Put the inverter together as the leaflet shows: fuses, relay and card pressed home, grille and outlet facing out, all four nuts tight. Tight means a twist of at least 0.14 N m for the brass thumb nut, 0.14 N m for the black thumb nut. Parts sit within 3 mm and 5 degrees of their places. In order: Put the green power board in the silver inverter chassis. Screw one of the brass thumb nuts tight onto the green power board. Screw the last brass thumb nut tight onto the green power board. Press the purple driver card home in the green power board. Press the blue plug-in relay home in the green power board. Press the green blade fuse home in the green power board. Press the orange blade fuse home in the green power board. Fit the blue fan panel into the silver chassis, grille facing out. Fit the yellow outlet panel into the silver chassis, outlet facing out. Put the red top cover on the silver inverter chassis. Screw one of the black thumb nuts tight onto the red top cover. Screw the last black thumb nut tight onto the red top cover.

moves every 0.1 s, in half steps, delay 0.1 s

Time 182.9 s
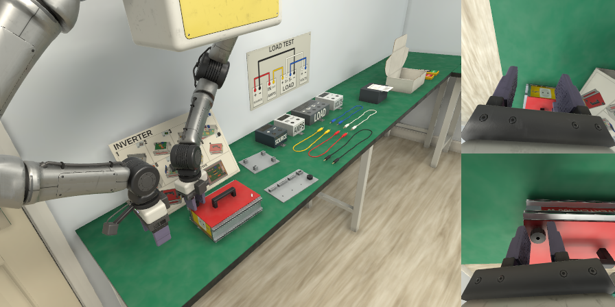C531 R457655434500600500554500584029e479567500 L439637386501600500437500577060e391546337

R500500500500386500500e500500500
R502500498500386500500e504502499
R500500500500386500500e498498498
R500500500500384500500e492494500
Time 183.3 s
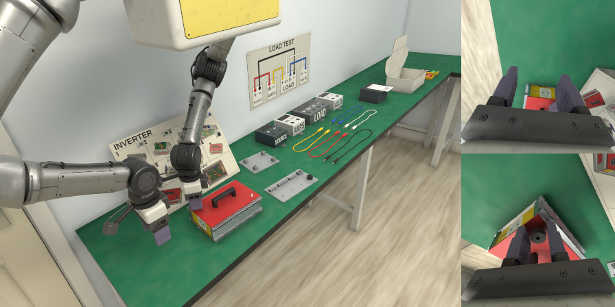C531 R457656434500600500472500596029e477566500 L439637386501600500437500577060e391546337

R500500500500386500486
R500500498500420500500
R496500501500466500500
hold
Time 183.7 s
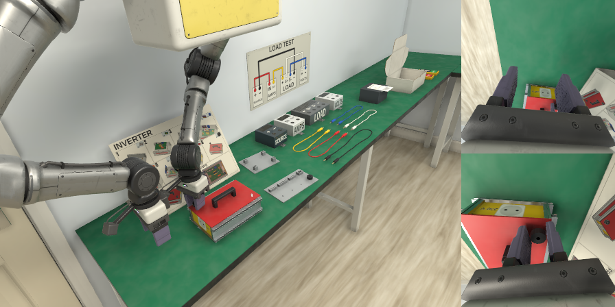C531 R457655434500600500418500557022e471563499 L439637386501600500437500577060e391546337

hold
R500500502500500500500
R500500502500502500494
R502500500500536500500e546528508
R500500502500582498500
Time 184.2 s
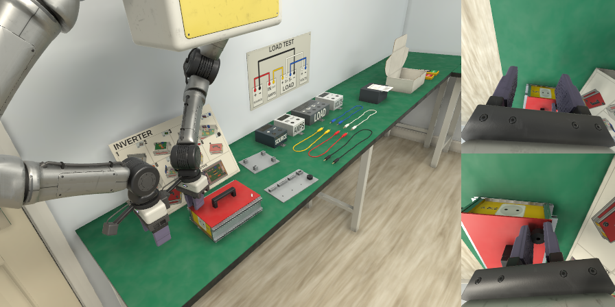C531 R457655434500600500419500559019e471562499 L439637386501600500437500577060e391546337

R502500500500610498500e582544501
R502500500500618500500
R502500500500620500500
R502500500500620500500
